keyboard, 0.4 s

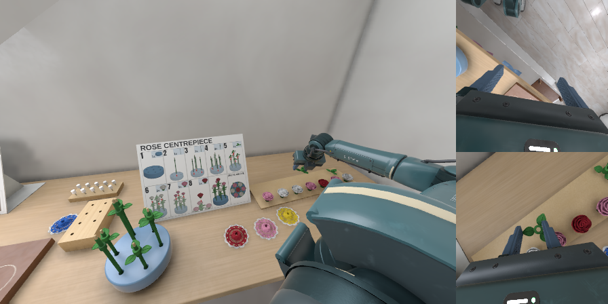R 341 420 584, 6 86 50, 99 0 -13, 40. L -453 289 -89, 0 100 0, -73 0 -68, 110. Base. Head -43 30. Camera 524, 0 50 87, 100 0 0

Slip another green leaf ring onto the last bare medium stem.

R> a87 r26 s50 q16 x10
